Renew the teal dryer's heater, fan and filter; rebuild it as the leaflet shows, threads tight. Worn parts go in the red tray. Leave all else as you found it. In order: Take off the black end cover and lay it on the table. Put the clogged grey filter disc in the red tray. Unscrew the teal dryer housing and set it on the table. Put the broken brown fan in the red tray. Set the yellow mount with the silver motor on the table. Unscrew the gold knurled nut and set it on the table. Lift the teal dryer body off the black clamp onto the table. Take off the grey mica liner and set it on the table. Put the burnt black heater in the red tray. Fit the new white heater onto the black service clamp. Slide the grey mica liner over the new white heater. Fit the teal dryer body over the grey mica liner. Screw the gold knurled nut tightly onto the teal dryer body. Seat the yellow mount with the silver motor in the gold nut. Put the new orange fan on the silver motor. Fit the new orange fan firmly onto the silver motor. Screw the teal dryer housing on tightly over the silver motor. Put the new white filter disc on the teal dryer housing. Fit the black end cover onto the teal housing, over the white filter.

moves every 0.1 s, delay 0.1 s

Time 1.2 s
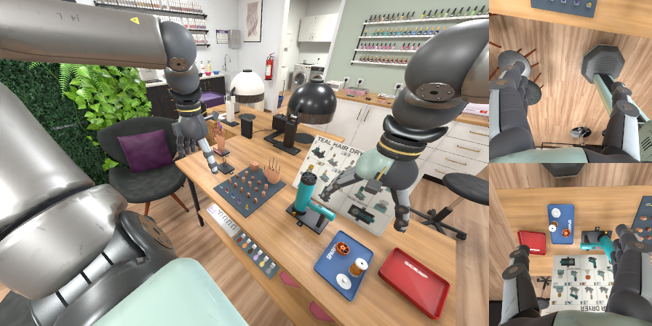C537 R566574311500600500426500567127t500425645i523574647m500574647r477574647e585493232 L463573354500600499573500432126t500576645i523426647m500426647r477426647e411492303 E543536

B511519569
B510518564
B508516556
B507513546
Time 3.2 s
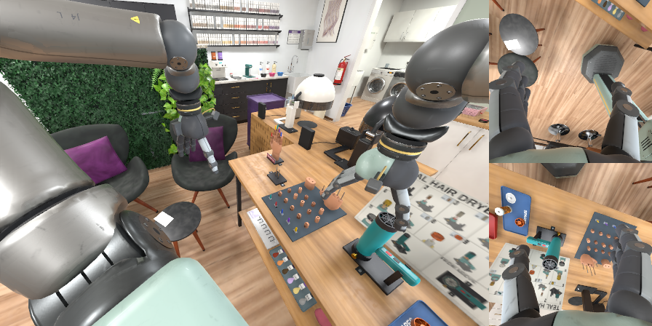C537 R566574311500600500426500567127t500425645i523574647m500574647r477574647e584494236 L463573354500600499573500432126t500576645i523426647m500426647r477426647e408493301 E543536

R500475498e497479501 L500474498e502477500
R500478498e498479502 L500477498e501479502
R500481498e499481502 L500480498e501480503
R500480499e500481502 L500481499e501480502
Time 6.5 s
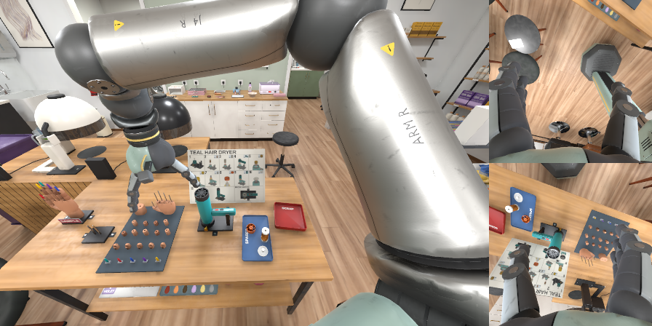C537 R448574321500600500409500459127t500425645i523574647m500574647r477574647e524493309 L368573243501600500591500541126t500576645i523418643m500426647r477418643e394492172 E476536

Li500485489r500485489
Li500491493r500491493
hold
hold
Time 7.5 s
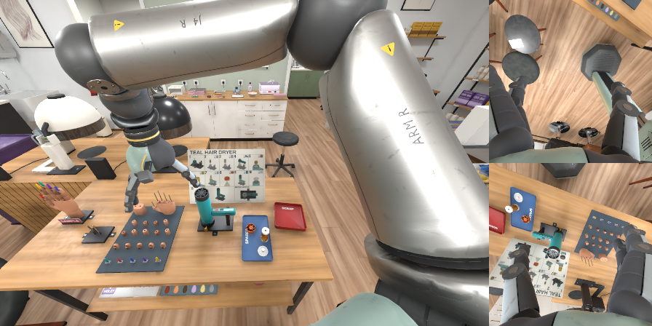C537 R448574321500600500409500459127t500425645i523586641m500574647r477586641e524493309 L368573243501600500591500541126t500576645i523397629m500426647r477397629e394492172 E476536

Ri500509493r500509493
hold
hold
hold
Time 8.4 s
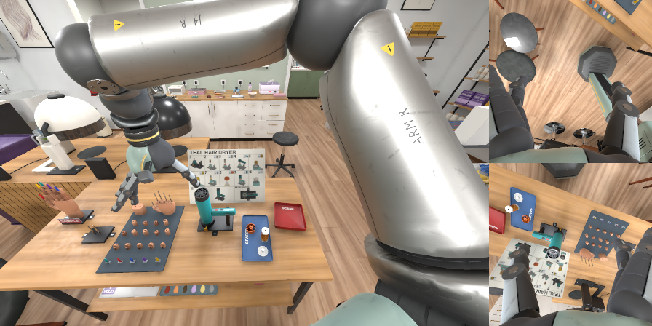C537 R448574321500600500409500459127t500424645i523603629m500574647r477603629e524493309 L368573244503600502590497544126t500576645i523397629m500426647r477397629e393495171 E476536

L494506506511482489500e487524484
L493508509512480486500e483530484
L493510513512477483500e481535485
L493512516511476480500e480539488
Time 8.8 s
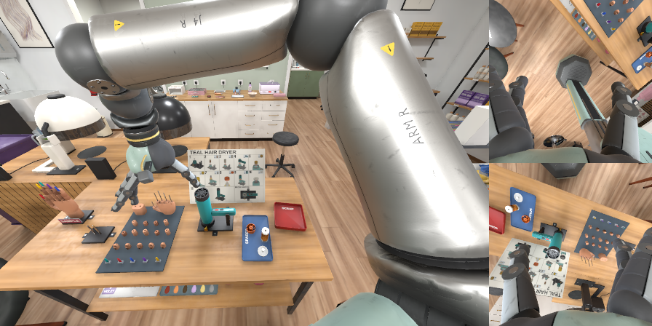C537 R448574321500600500409500459127t500424645i523603629m500574647r477603629e524493309 L365577247517596521571474565126t500576645i523397629m500426647r477397629e388505163 E476536

L494514520510476478500e478543491
L495515525509477475500
L498515530508478473500
L500515534505480471500
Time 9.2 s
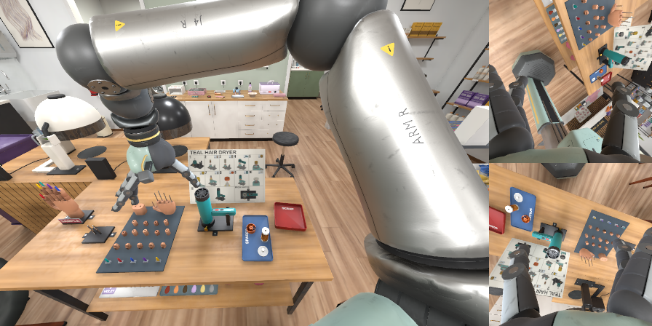C537 R448574322500600500409500459127t500424645i523603629m500574647r477603629e524493309 L362583257536583544531445578126t500576645i523397629m500426647r477397629e379523159 E476536

L503515539503482470500e477547516
L507514544500485470500e476546522
L511511547498488471500e478541529
L514509548495490472500e480535534
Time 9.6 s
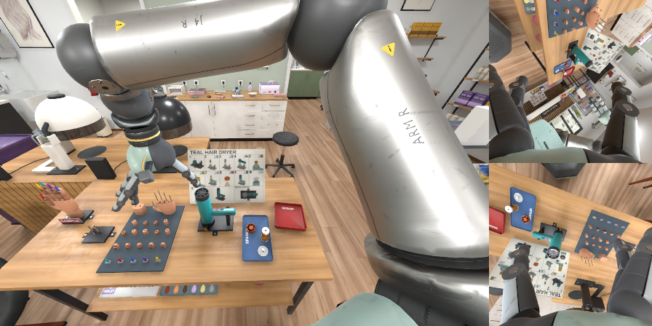C537 R448574322500600500409500459127t500424645i523603629m500574647r477603629e524493309 L363589275554560559483439577126t500576645i523397629m500426647r477397629e369543165 E476536

L517506548494493475500
L520504548492495477500
L521502545490497479500e487515542
L521500542490498482500e489509541
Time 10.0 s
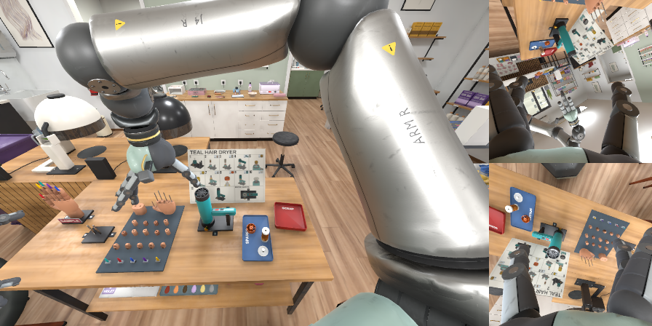C537 R448574321500600500409500459127t500424645i523603629m500574647r477603629e524493309 L370592296567542561453460579126t500576645i523397629m500426647r477397629e361556181 E476536

L522496541489499484500e492502542
L522498536489499488500e493501538
L518496529491499491500e497497530
L516497523492500493500e498496528
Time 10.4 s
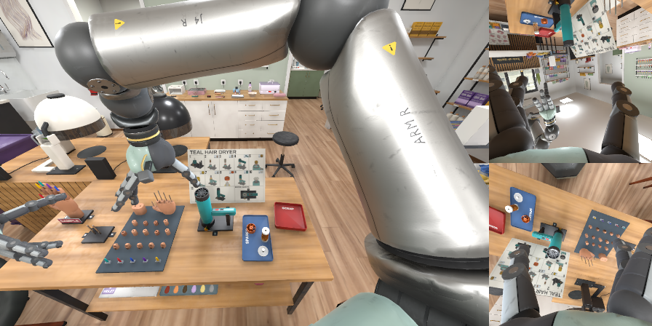C537 R448574321500600500409500459127t500424645i523603629m500574647r477603629e524493309 L379591313575535556445485582126t500576645i523397629m500426647r477397629e358558197 E476536

L513495518494500495500e498497523
L510497514495500497500e501497519
L507498509496500498500e500497514
L504498504
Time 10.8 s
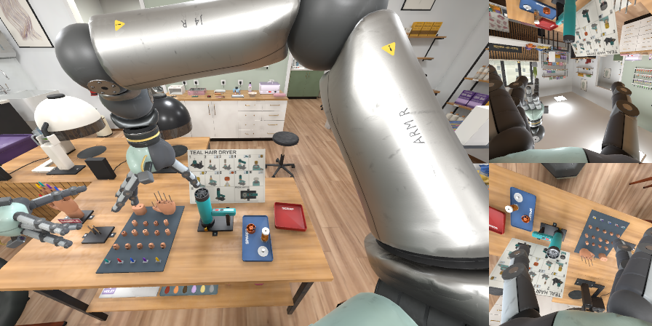C537 R448574321500600500409500459127t500424645i523603629m500574647r477603629e524493309 L384591322578534552445498583126t500576645i523397629m500426647r477397629e357556206 E476536

hold
hold
hold
hold
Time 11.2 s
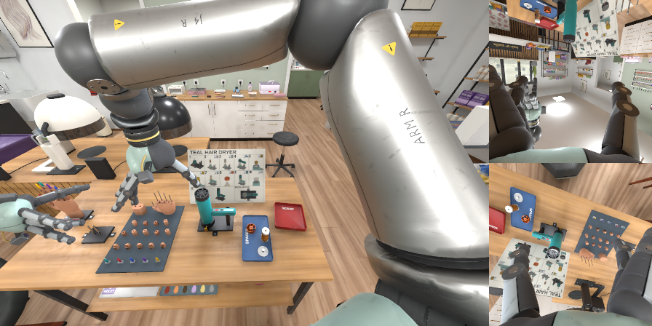C537 R448574321500600500409500459127t500424645i523603629m500574647r477603629e524493309 L385590323578534552445500583126t500576645i523397629m500426647r477397629e357556208 E476536

hold
hold
L503498499
L504498499
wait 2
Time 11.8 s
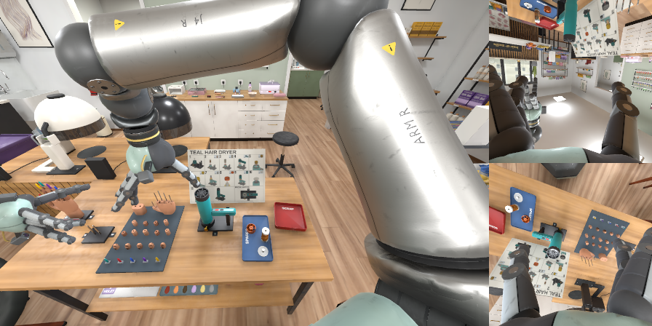C537 R448574321500600500409500459127t500424645i523603629m500574647r477603629e524493309 L385590323578534552445500583126t500576645i523397629m500426647r477397629e357556207 E476536

L501499499
Rt500501500m500499500 Lt500499500m500501500
R502503504500501500500t500504500m500496500 L501507499t500496500m500505500
R503507511t500508500m500492500 L502516499t500492500m500508500
R505512520500503500500t500510500m500490500 L502524499t500490500m500510500
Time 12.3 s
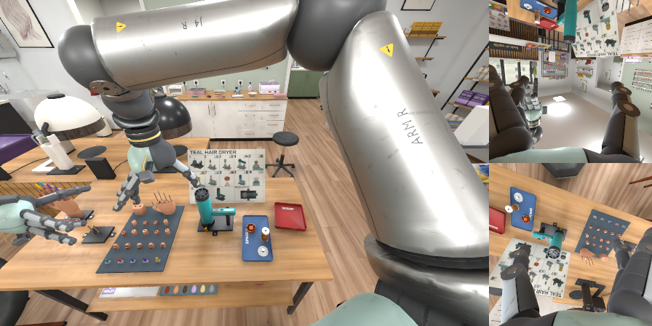C537 R448575323500600500409500459126t500427645i523603629m500571647r477603629e524493309 L385592323578534552445500583126t500573645i523397629m500430647r477397629e357556208 E476536

R506515527500504500500t500511500m500490500 L501527500t500489500m500510500
R506520533500505500500t500509500m500490500 L501526500t500491500m500510500
R507523537500505500500t500507499m500490499 L502521499t500493500m500510500
R507525540500505500500t500506499m500489499 L501512499t500494500m500511500
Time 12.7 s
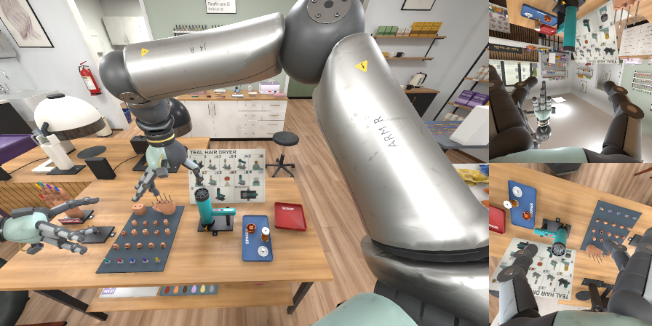C537 R450581333500600500407500464104t500438646i523603629m500559647r477603629e523498314 L385603323579534552445500583104t500562646i523397629m500441647r477397629e357559209 E476536

R507526541501506501500t500506500m500490500 L501504499t500494499m500511500
R507526539501506501500t500507500m500495500 Lt500493499m500511500
R508527539501506500500t500508500m500496500e488521509 Lt500493499m500511500
R507527536501505500500t500506500m500496500e486521508 Lt500492500m500512500
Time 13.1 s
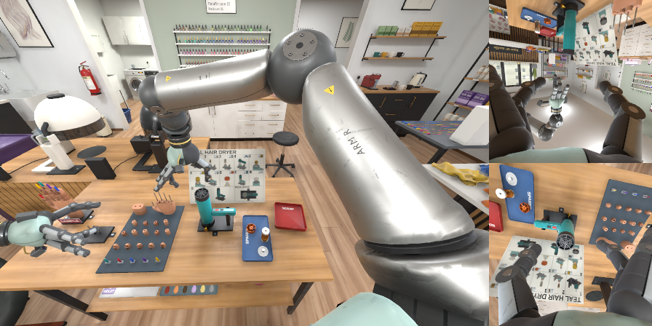C537 R452594353500600500404500473085t500445645i523603629m500548646r477603629e521507320 L385606323578534552445500583081t500554645i523397629m500455647r477397629e357561209 E476536

R506526533500505500500t500514500i500498502m500472496r500498502 Lt500491500m500512500
R506524527500504500500t500498499i500500499m500499500r500500499 Lt500491500m500506500
R505521519t500499500e492524509 L502499499t500491500m500505500
R503512509501501501500t500502499m500510501e495517507 Lt500491500m500504500
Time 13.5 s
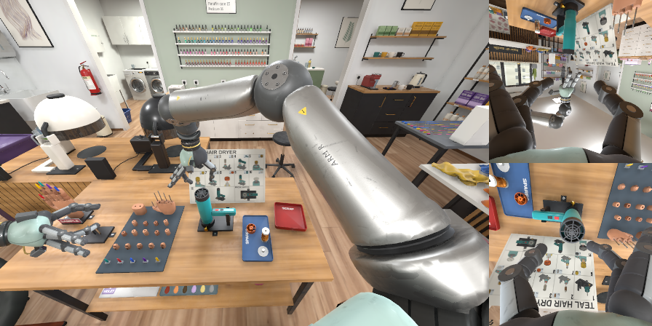C537 R454606367500600499402500480066t500452645i523601631m500536646r477601631e516516323 L385606323578534552445500583061t500545645i523397629m500466647r477397629e358561209 E476536

R503504502t500502500i500502498m500507500r500502498 Lt500491500
Ri500502498r500502498 Lt500490500
Rm500503500 Lt500491498i500501501m500515496r500501501
Lt500499500i500500499m500501500r500500499
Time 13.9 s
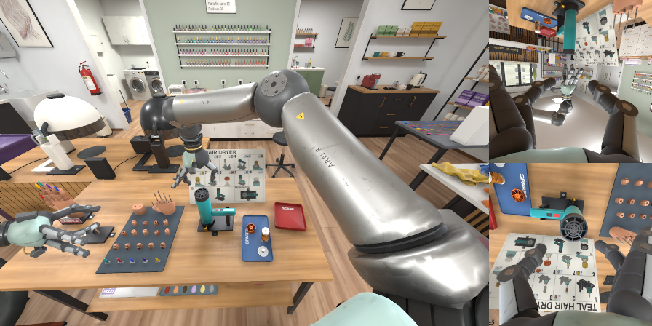C537 R454608369500600500402500480075t500453645i523598633m500545646r477598633e517519325 L385606322578534552445500583048t500535645i523397629m500470647r477397629e357561209 E476536

Ri500502498r500502498 Lt500499500
Ri500505496r500505496 Lt500499500
R503499498 Lt500498500i500496497r500496497
Li500496496r500496496
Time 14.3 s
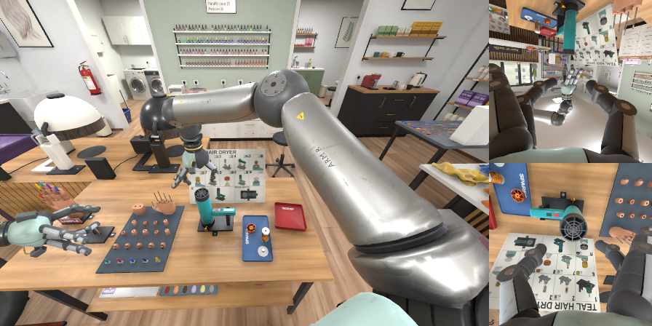C537 R454608368500600500402500480076t500453645i523598633m500546646r477598633e517519325 L385606323578534552445500583044t500533645i523401632m500471647r477401632e358561209 E476536

hold
Ri500502498r500502498 Li500499499r500499499
hold
R501502499
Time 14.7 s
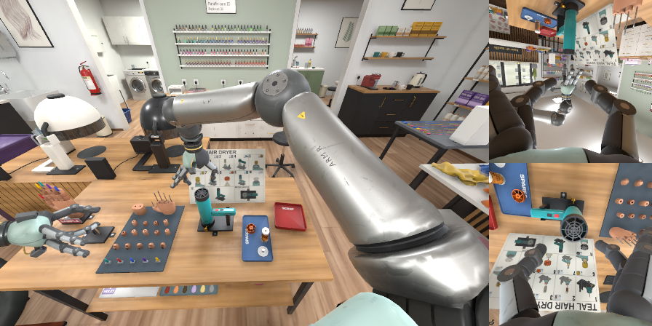C537 R454608368500600500402500480076t500453645i523601631m500546646r477601631e517519325 L385606323578534552445500583043t500532645i523397629m500471647r477397629e357561209 E476536

R500508498i500502498r500502498
R500513497i500503497r500503497
R500515497
R499515497
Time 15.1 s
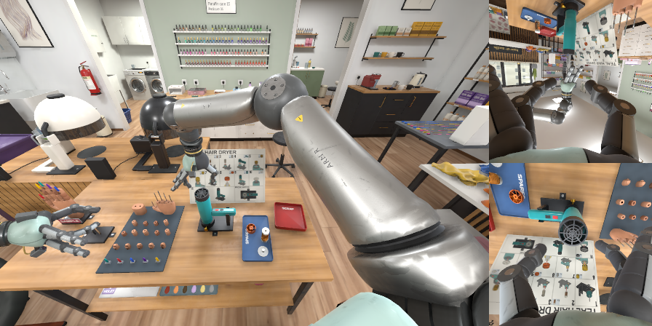C537 R454612368500600500402500480076t500453645i523601631m500546646r477601631e517521326 L385606323578534552445500583043t500532645i523397629m500471647r477397629e357561209 E476536

R499516496
R499515497
R500515498
R501515498
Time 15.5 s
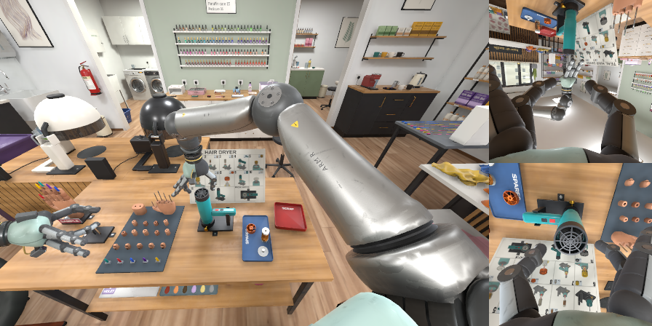C537 R453619367500600500402500480076t500453645i523601631m500546646r477601631e516525327 L385606323578534552445500583043t500532645i523397629m500471647r477397629e357561209 E476536

R502514499
R502512499
hold
hold
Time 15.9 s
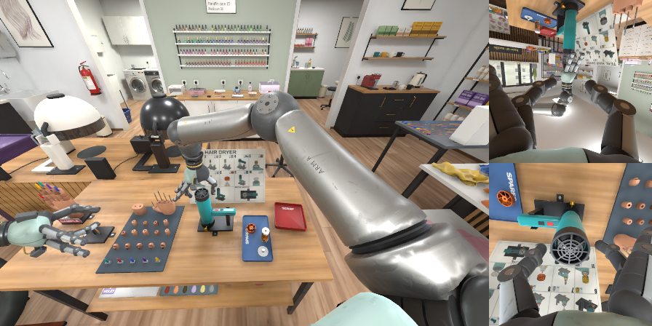C537 R453625367500600500402500480076t500453645i523601631m500546646r477601631e516529329 L385606323578534552445500583043t500532645i523397629m500471647r477397629e357561209 E476536

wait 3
Ri500502498m500499500r500502498
Rt500504500m500495500
Rt500507500m500492500
Rt500510500m500489500
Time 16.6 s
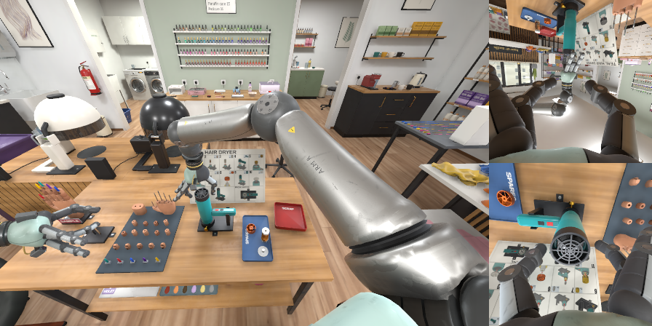C537 R453625367500600500402500480076t500453645i523600631m500546646r477600631e516529329 L385606323578534552445500583043t500532645i523397629m500471647r477397629e357561209 E476536

Rt500511500m500488500
Rt500510500m500495500
Rt500501500m500501500
Rt500514497i500501499m500477494r500501499
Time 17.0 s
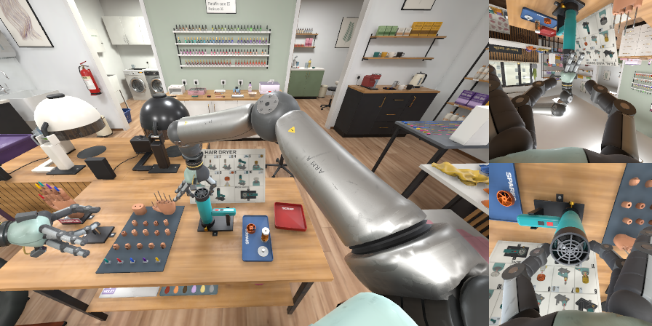C537 R453625367500600500402500480056t500462645i523600632m500536647r477600632e516529329 L385606323578534552445500583043t500532645i523397629m500471647r477397629e357561209 E476536

Rt500532489i500499501m500451478r500499501
Rt500547477i500496503m500436457r500496503
Rt500547477i500494505m500437457r500494505
R502492499t500548476i500493505m500436456r500493505
R502483499t500547477i500493505r500493505
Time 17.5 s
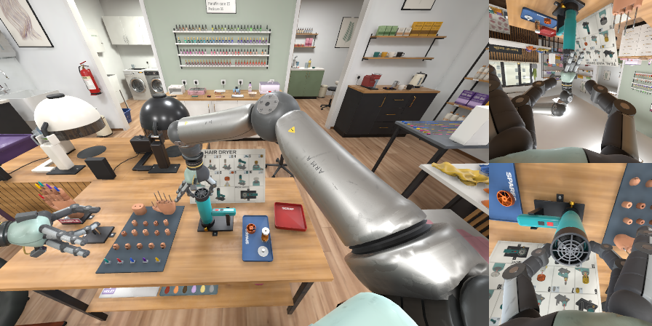C537 R453625367500600500402500480052t500465644i523595636m500534646r477595636e516529329 L385606323578534552445500583043t500532645i523397629m500471647r477397629e357561209 E476536

R505476500m500435455
R510475501i500495503r500495503
R522479507500501499500
R536486512500502499500i500496502r500496502e523488504
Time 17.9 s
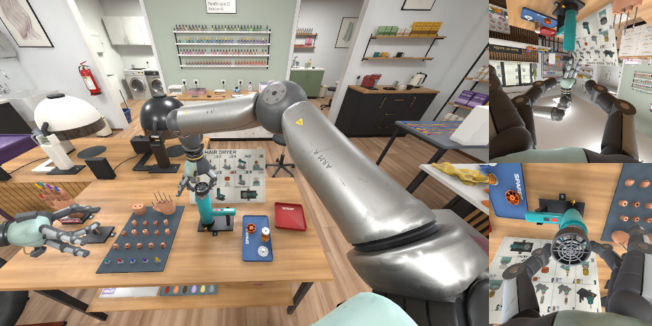C537 R455615368499600500402500480051t500465644i523588640m500534646r477588640e518524328 L385606323578534552445500583043t500532645i523397629m500471647r477397629e358561209 E476536

R546495516500502500500i500496502r500496502e532491508
R551501517500502500500i500496502r500496502e537499511
R553505517499502500500i500495502r500495502e538507512
R552508517499503500500
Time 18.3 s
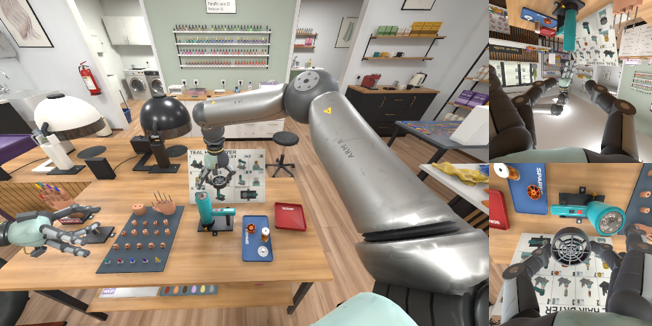C537 R474614375500600500401500484051t500465644i523583643m500534646r477583643e532520331 L385606323578534552445500583043t500532645i523397629m500471647r477397629e357561209 E476536

R552510518i500496502r500496502
R550511517500502500500
R552513517e532515507
R552514517500502500500
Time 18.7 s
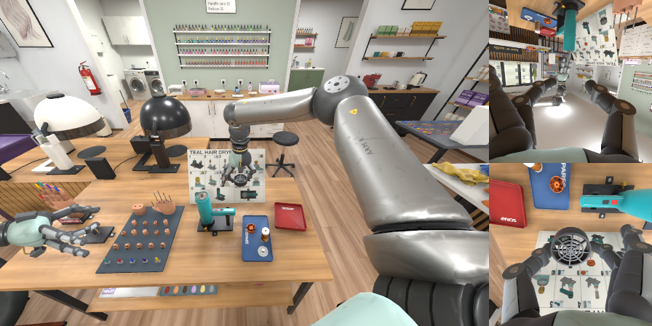C537 R496618383500600500401500487051t500465644i523579645m500534646r477579645e549523335 L385606322578534552445500583043t500532645i523397629m500471647r477397629e357561209 E476536

R550515517501503499500
R549516516501503499500e525517503
R549518516500502500500
R549520516500502500500
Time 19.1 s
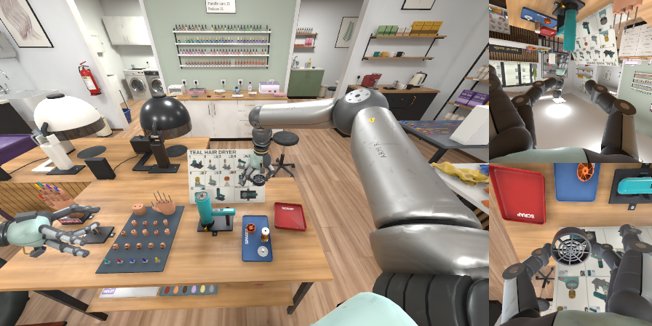C537 R517625391500600500400500491051t500465644i523579645m500534646r477579645e562529337 L385606322578534552445500583043t500532645i523397629m500471647r477397629e357561209 E476536

R549521517500502500500e517521502
R547522516500502500500e514522502
R547525515500502500500e511523502
R544526514501502500500e509525502
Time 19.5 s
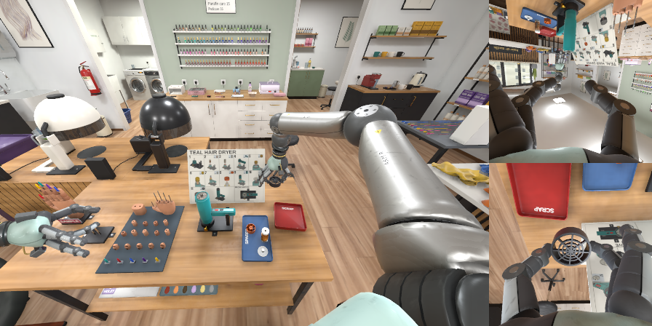C537 R535634398500600500400500493051t500465644i523579645m500534646r477579645e572538337 L385606322578534552445500583043t500532645i523397629m500471647r477397629e357561209 E476536

R541530513501502500500e506529502
R538534512e499532503 Le500499503
R529534509500501499500
R518530505
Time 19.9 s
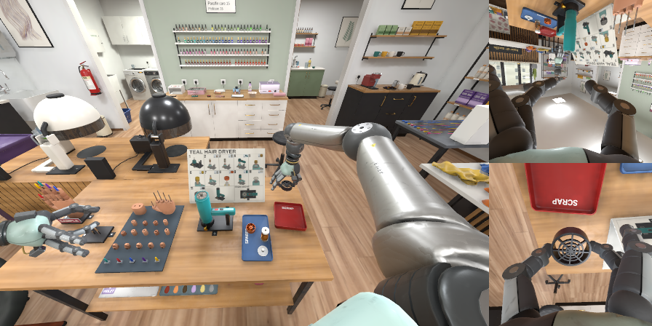C537 R555649405500600500400500496051t500465644i523579645m500534646r477579645e575549338 L385605322578534552445500583043t500532645i523397629m500471647r477397629e357560208 E476536

R508526502501500500500
R502520499e494520502
R500517498
R501517498
